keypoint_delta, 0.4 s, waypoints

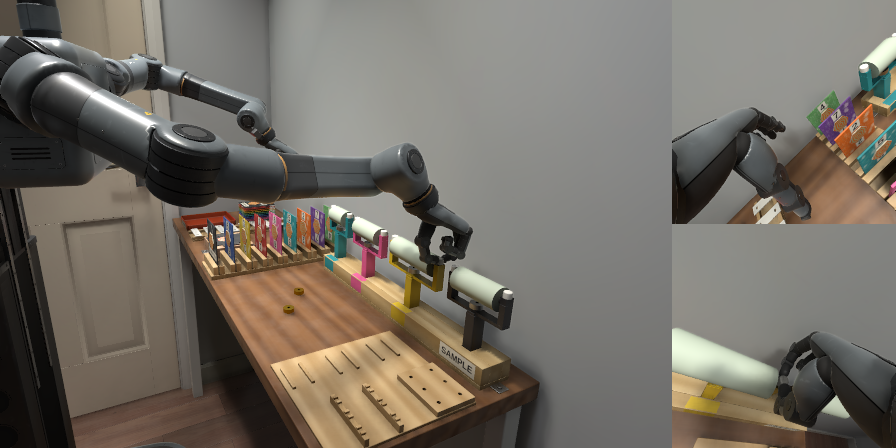R 210 313 777, 0 100 1, 98 0 21, 3, tips 17 32 107, 25 56 109, 6 45 64, -13 42 57. L -151 268 1354, 0 100 0, -95 0 -30, 96, tips 17 13 122, 29 -106 123, 6 -107 125, -18 -107 121. Base. Camera 476, 0 29 96, 100 -2 0

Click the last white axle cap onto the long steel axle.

R500502500500499501500499501t500499500i500501500m500500500r500499500 L500500500501500501501500500 B500500500
